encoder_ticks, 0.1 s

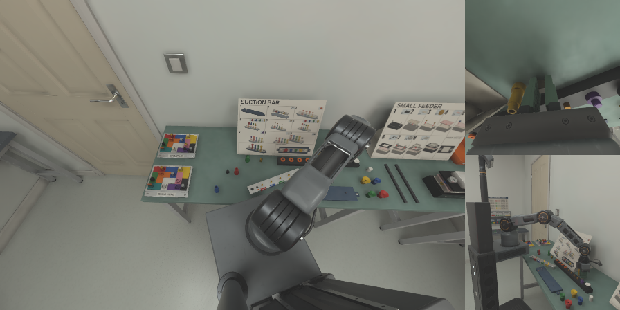R joints 63 70 61 0 48 -23, 328 -518 24, 0 0 -100, -63 -77 0, 12. Torso joints 571. Base. Camera 7 145 785, 52 -16 -84, -30 -95 0
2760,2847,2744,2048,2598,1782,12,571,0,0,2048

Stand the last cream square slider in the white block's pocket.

2760,2836,2751,2048,2602,1782,0,571,0,0,2048
